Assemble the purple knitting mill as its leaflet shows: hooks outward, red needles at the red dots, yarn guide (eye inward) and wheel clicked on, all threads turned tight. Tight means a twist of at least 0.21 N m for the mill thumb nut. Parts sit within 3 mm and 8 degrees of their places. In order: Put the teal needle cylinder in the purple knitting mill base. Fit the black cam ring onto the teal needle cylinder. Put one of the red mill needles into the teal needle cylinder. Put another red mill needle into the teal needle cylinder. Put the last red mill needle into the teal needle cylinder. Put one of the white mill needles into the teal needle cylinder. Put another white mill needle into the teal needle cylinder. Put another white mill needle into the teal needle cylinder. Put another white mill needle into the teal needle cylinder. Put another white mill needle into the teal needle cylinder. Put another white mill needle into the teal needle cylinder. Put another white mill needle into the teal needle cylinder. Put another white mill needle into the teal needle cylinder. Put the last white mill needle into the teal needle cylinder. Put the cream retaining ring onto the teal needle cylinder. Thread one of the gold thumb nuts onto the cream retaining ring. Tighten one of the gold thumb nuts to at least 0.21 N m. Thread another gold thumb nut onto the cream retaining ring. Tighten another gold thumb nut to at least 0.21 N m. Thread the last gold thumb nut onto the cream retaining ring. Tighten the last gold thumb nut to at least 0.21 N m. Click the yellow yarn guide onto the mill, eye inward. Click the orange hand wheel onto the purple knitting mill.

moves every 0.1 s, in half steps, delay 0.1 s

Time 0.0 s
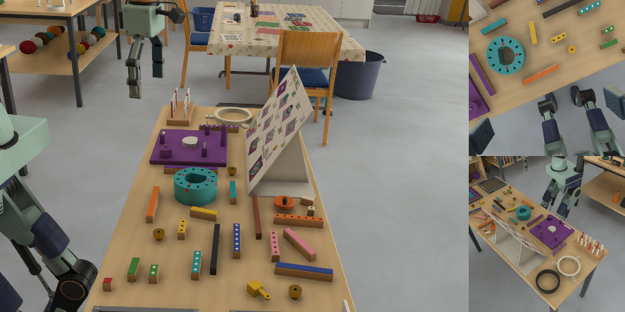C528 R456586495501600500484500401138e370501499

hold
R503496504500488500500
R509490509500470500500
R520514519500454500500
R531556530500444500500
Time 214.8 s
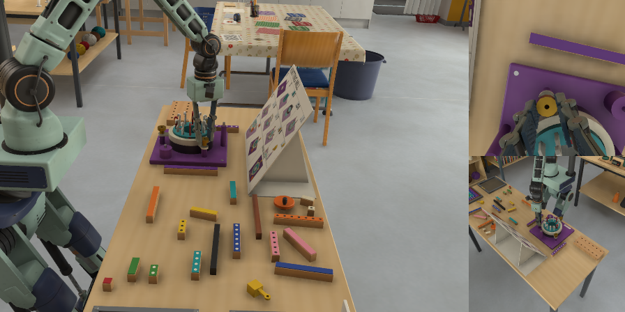C528 R485649569501600501404501472025e430520534

R504500498498608500500
R504500497498606498500
R504500497498608498500
R504500497498600498500
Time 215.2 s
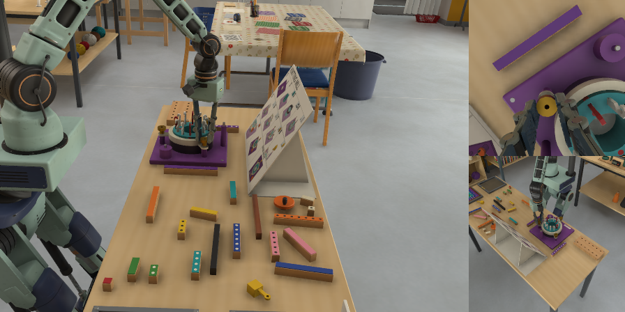C528 R484649569500600501414500550025e426520540

R504500497498562498500
hold
hold
hold
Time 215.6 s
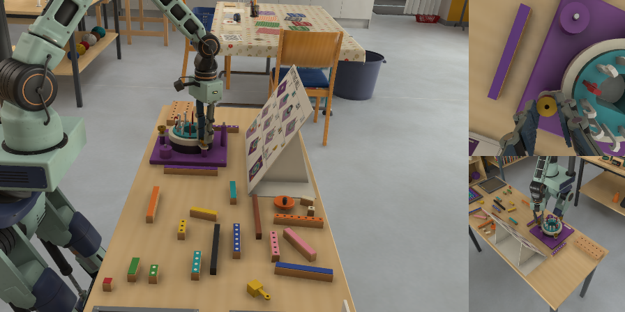C528 R484649569500600501439500579025e424521543

R504500497498500498510
R504500497498500498508
hold
R498502502
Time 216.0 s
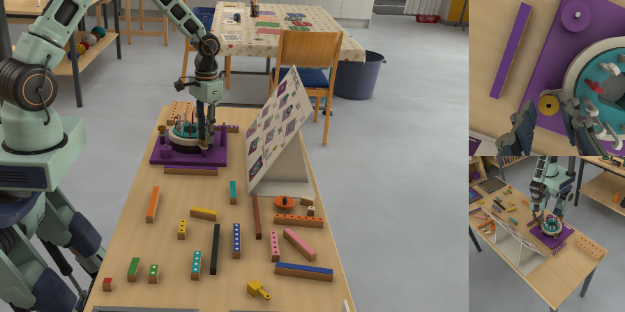C528 R485649569501600500439500579034e424521543

R498502502500476500500
R498502500500434502500
R500500500500404500500
R500500500500394500500
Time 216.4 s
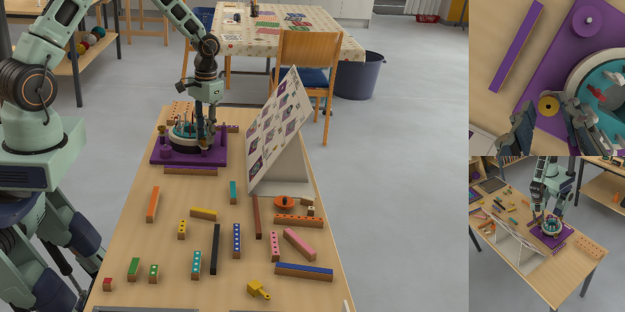C528 R485649569501600500417500556033e426520540

R500500500500396500500
R500500502500398502500
R500500500500396502500
R500500500500396500500
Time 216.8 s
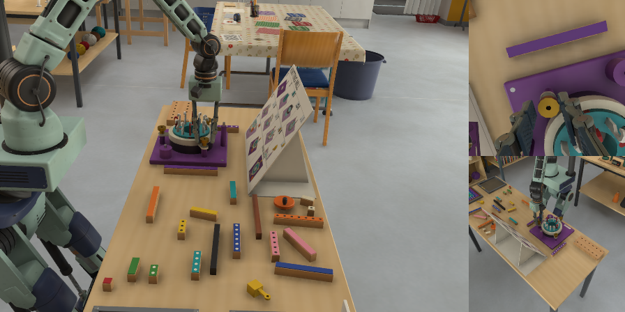C528 R485649569501600500402501481033e430520534

R500500500500396500500
R498500500500396500500
R500500500500396502500
R500500500500394502500
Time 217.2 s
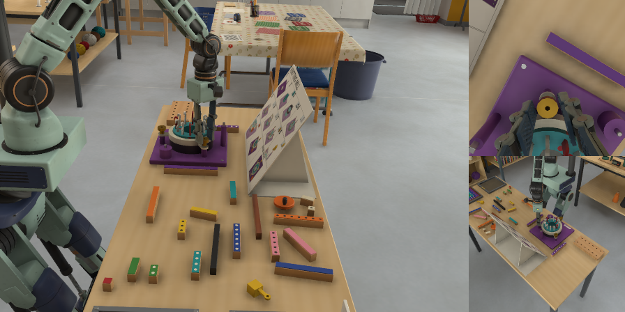C528 R485649569501600500445501417033e434520529

R500502500500396500500
R498500500500398500500
R498500502500398502500
R500500502500396502500
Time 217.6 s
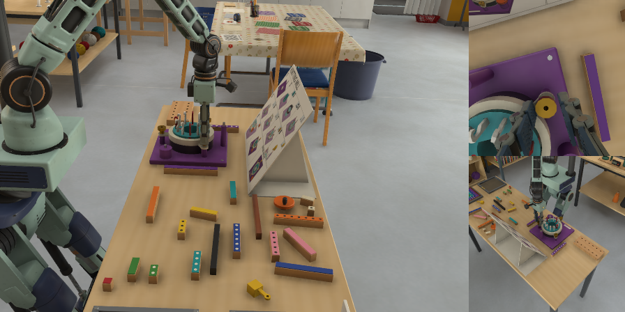C528 R485649569501600500529500404033e438520523

R502500500500394500500
R500500500500394500500
R498502500500396502500
R500500500500396502500
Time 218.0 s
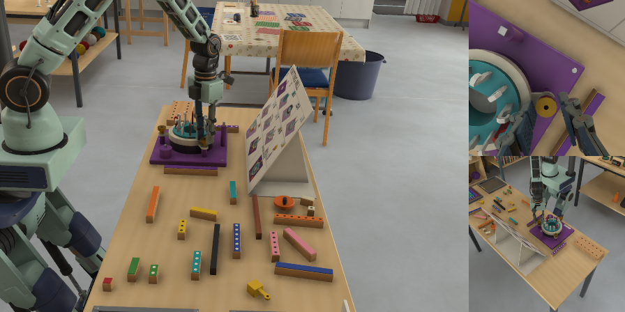C528 R485649569501600500583499444033e442522518

R500500500500396500500
R500500500500396500500
R500500500500396500500
R500500500500396500500
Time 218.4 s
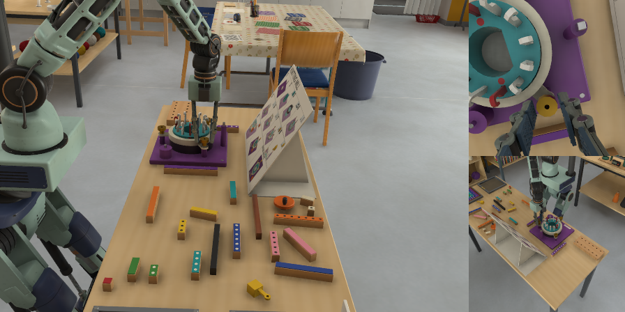C528 R485649569501600500598499519033e446524512

R498502500500396502500e526520467
R500500502500396502500
R500500500500398500500
R500500500500394500500
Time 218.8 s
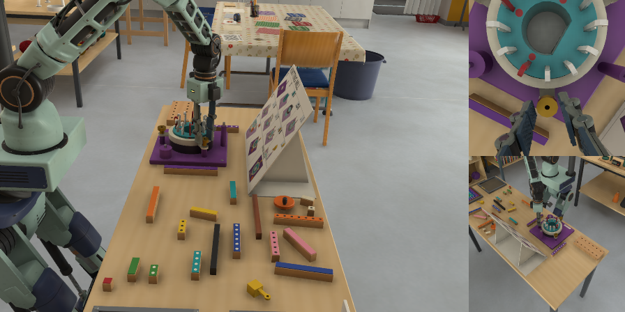C528 R485649569501600500556500583033e451529506

R500502500500394500500
R500502500500396500500
R498500500500396502500
R500500500500394502500e526532469
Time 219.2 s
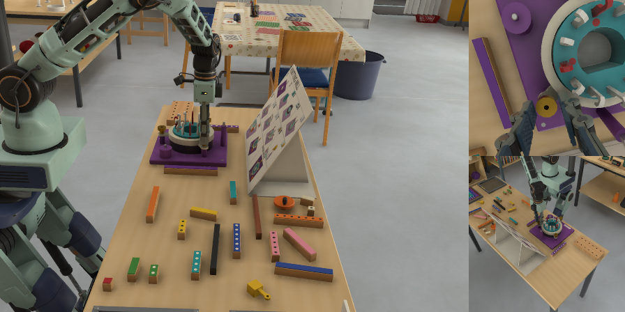C528 R485649569501600500481500598033e456533500

R500500502502418500500
R500500502502462500500
hold
hold
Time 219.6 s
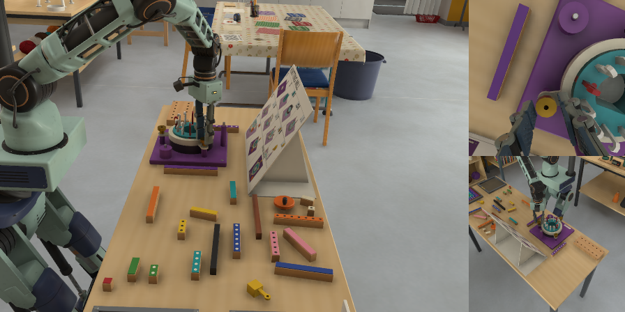C528 R485649569501600501438500578033e458537496

hold
R500500500500500500484
hold
hold
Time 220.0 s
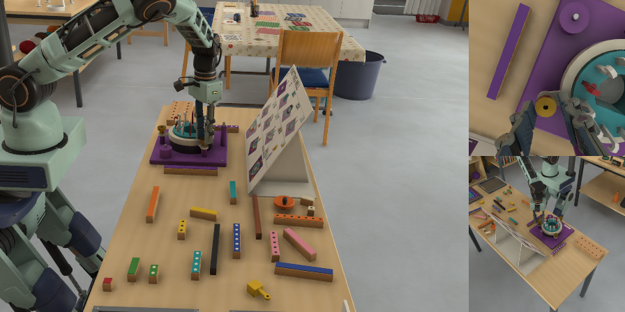C528 R485649569501600500438500579028e458537496

hold
hold
hold
R498500502500524500500
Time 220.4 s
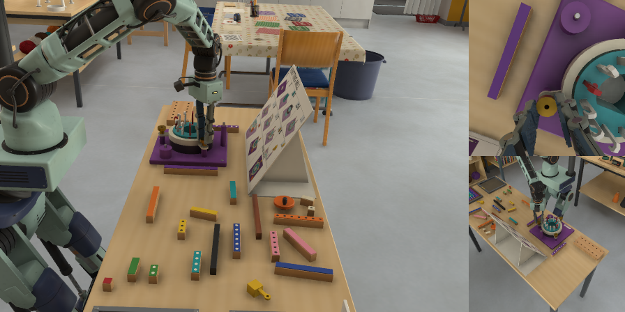C528 R485649569501600500438500579025e458537497

R498500502500566500500
R498500502500594500500
R498500502500606500500
R498500502500606500500
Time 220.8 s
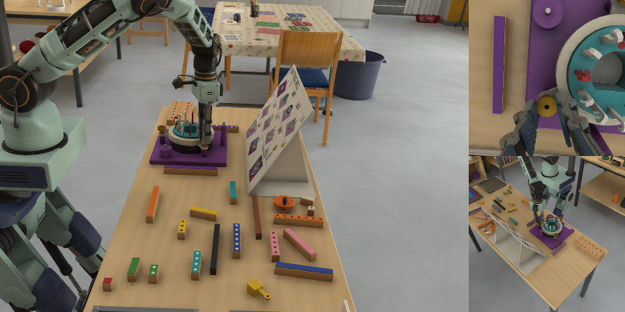C528 R485649569501600500484500599025e455532501

R498500502500606500490
R498500502500608500500
R498500502500608500500e481482526
R498500502500606500500
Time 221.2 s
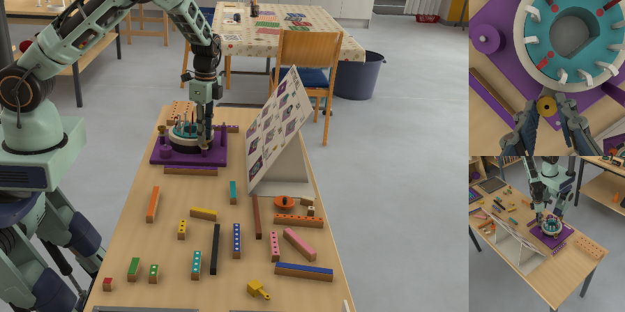C528 R485649569501600500559499581025e450527507

R498500502500604500500
R498500502500604500500
R498500502500606500500
R500500502500606500500
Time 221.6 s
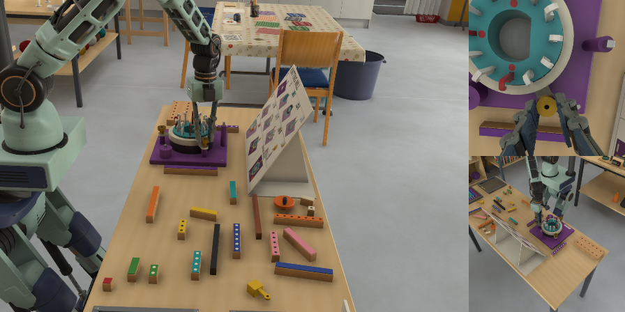C528 R485649569501600500599499515025e445524513

R500500500500606500500
R500500500500606500500
R500500500500606500500
R500500500498606500500
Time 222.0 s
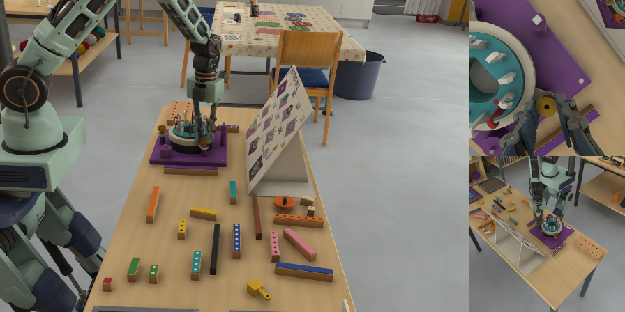C528 R485649569501600501580500441025e441521519

R500500500498602500500
R500500500500604498500
R500500500500604498500
R500500500500606500500
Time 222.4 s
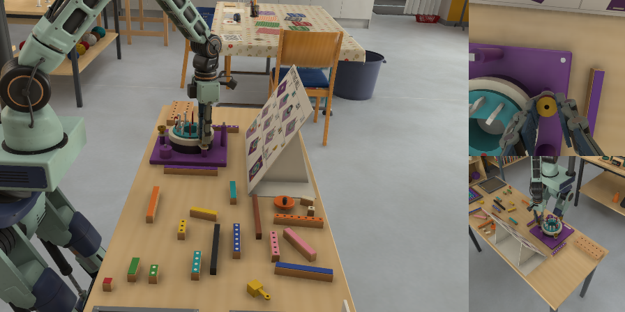C528 R485649569501600501515500401025e436520525

R500500500500606500500
R500500500498604500500
R500500500498604500500e485500522
R500500500500604498500
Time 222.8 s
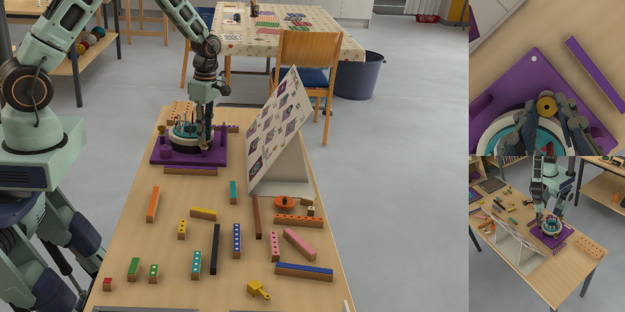C528 R484649569500600500441500420025e433520531

R500500498500604498500
R500500500500606500500
R500500498500606500500
R500500500498604498500
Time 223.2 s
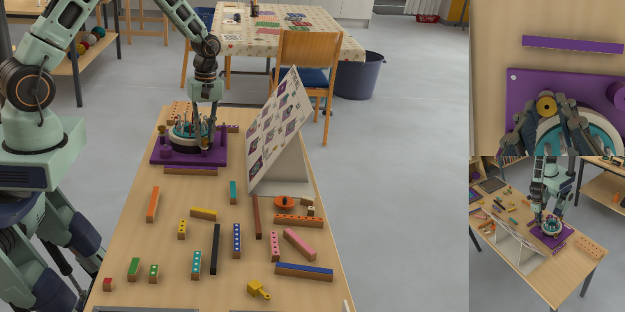C528 R484649569500600501401500485025e429520536

R500500498498604500500
R500500498500604500500
R500500498500604498500
R500500500500580498500
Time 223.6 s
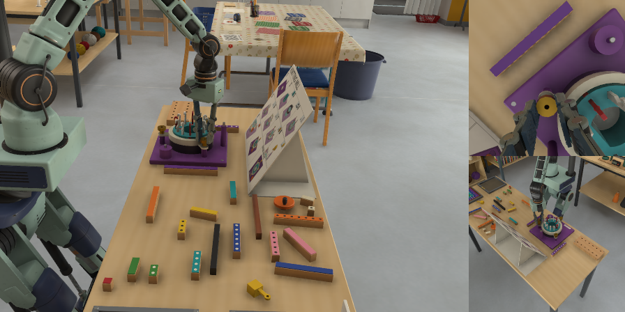C528 R484649569501600501425500567025e424521542

R500500500498540500500
R500500500498510500500
hold
hold
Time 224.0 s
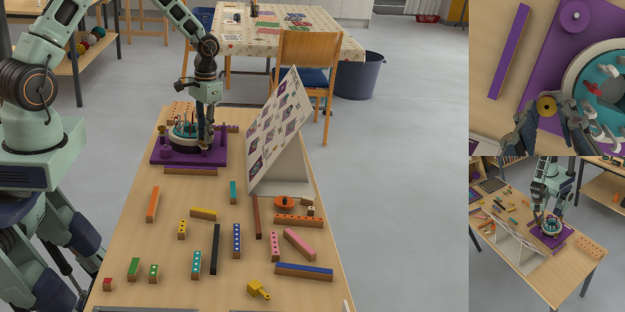C528 R484649569500600500439500579025e423521544

R500500498500500500510
R500500498500500500508
R500500500
hold
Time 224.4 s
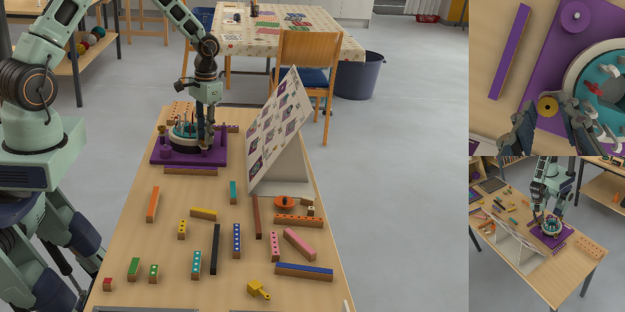C528 R485649569500600501439500579033e424521544

R500500500500476500500
R500500500500434500500
R500500500500404500500
R500500500500396500500
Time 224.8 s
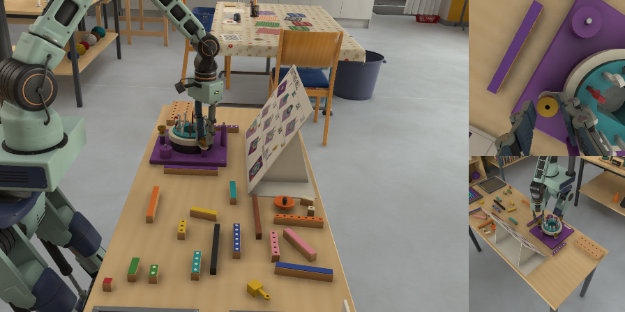C528 R484649569500600500417500556033e426521541

R500500500500396500500
R500500500500398500500
R500500500500396500500
R500500500500394500500
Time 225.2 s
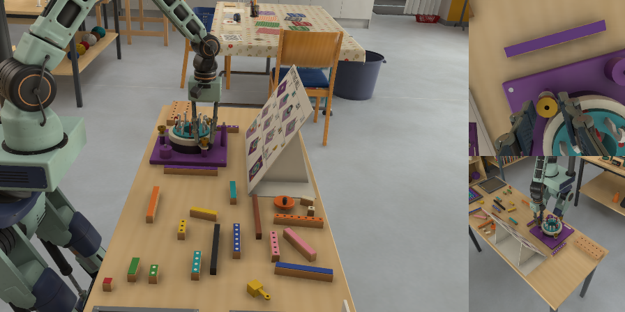C528 R484649569501600500404501471033e429520535

R500500500500396502500
R500500500500396502500e524502469
R500500500500398500500
R500500500500398500500
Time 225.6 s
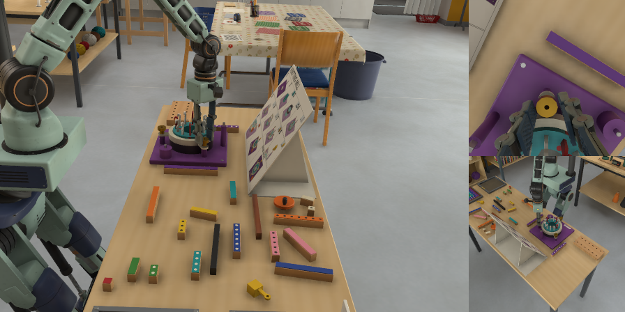C528 R485649569501600500444500417033e434520529

R500500500500394500500
R500502500500396502500
R500500500500396502500
R500500500500398500500
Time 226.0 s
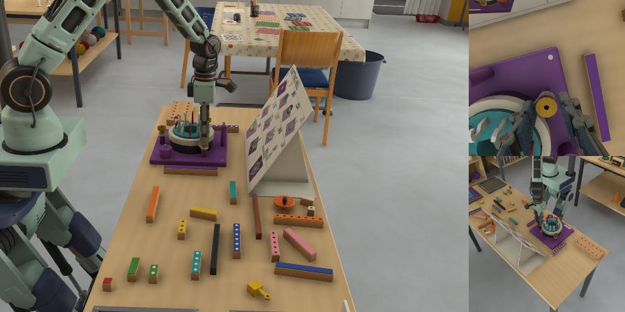C528 R484649569501600500520500402033e438521524

R500500500500398500500
R500500500500394500500
R500500500500396502500
R498502500500396502500
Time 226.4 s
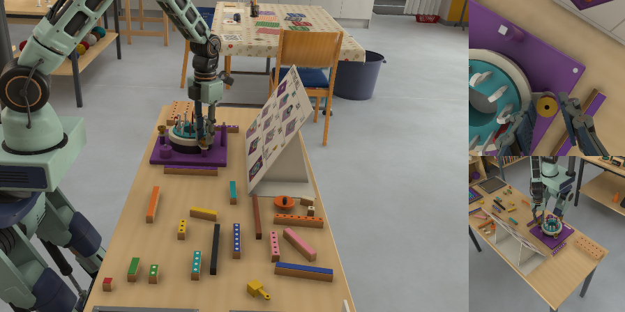C528 R485649569501600500584499445033e442522518

R500500502500398500500
R500500500500396500500e524514467
R500500500500398500500
R500502500500396500500
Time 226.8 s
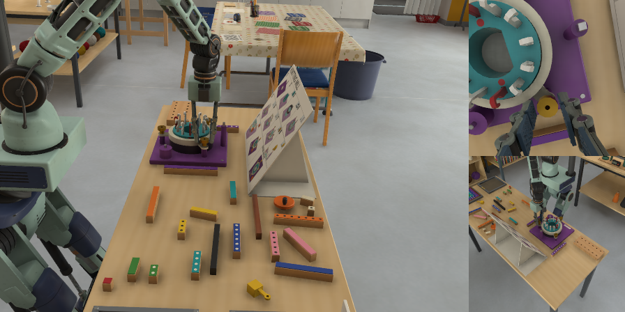C528 R485649569501600500598499520033e447525511

R498500500500396502500
R500500500500394502500
R502500500500396500500
R500502500500396500500
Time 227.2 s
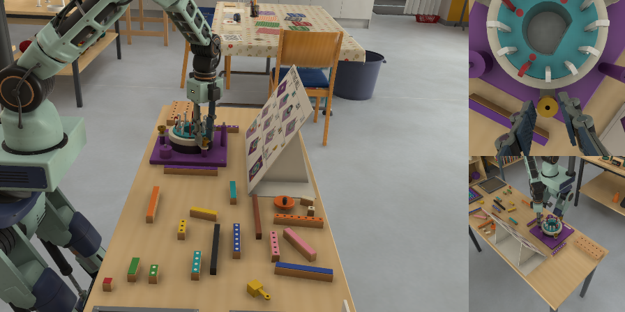C528 R485649569501600500555500583033e452529505

R500500500500396500500
R500500500500396500500
R498500500500396500500
R498502500500396502500e526532469
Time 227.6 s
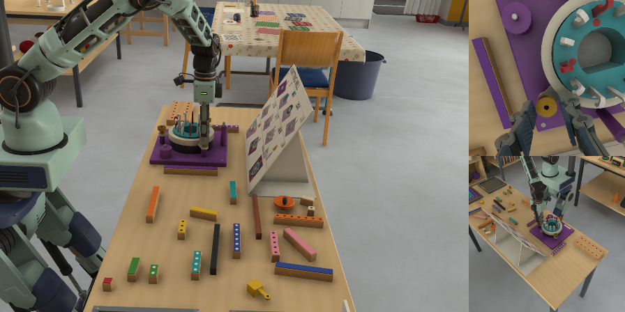C528 R485649569501600500481500598033e456534500

R500502500500418502500
R502500500500462500500
hold
hold
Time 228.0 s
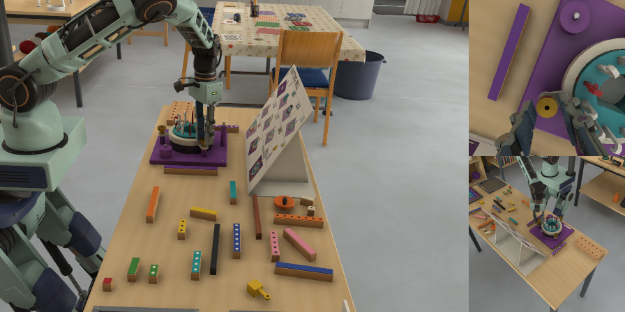C528 R485649569501600500438501579033e459537497

hold
R500500500500500500484
hold
hold
